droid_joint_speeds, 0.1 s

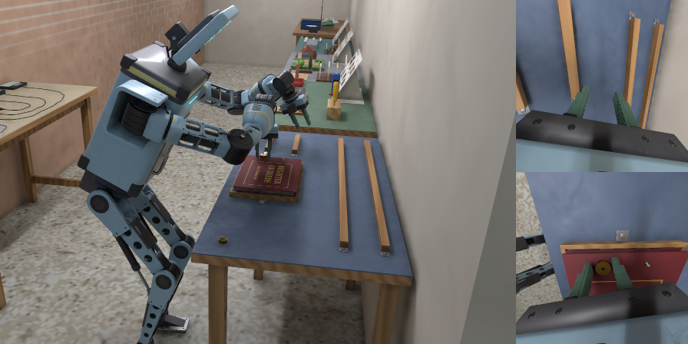R joints 94 -14 -71 79 62 -108 162, 420 144 58, 1 -1 -100, 98 21 1, 36. L joints 74 50 -30 110 49 -103 -70, 563 360 129, 45 10 -89, 87 -24 42, 44. Torso joints 406. Base. Camera 639 -1756 778, -11 92 -39, 99 14 4

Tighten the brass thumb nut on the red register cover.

[0.46, 0.09, -0.50, 0.02, 0.56, 0.44, -1.87, 0.68, 0.00, 0.01, 0.01, 0.01, 0.01, 0.00, 0.00, 0.60, -0.003, 0.000, 0.000, 0.00]
